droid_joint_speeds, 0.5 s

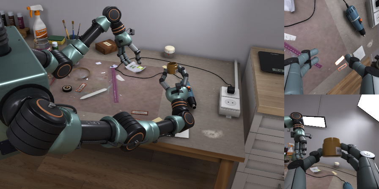R joints 50 -12 22 120 -69 -45, 700 88 976, 36 83 44, 87 -47 17, 36, tips 0 -27 145, 12 27 147, -12 26 147. L joints 43 21 83 41 -109 115, 633 303 934, 27 -33 -90, 24 -89 39, 64, tips 0 41 145, 12 -40 147, -12 -40 147. Torso joints 631. Camera -9 -773 1627, 45 69 -57, 85 -52 4

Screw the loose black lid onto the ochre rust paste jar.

[0.28, 0.01, -0.56, 0.16, -0.16, -0.26, 0.83, 0.000, 0.000, 0.000, 0.000, 0.000, 0.000, 0.000, 0.000, 0.000, -0.58, 0.51, 0.51, 0.36, 0.03, 0.04, 0.49, 0.000, 0.000, 0.000, 0.000, 0.000, 0.000, 0.000, 0.000, 0.000, 0.001]
